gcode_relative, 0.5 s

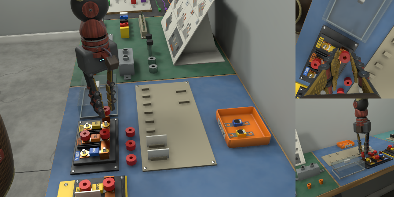R 459 152 80, 0 0 -100, 72 70 0, 24. Camera 696 -511 583, -15 81 -57, 99 15 -4

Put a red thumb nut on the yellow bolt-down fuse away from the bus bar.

G91 G1 X-43.9 Y-21.1 Z-6.0 A0.1 B-0.2 C33.3 S18.3
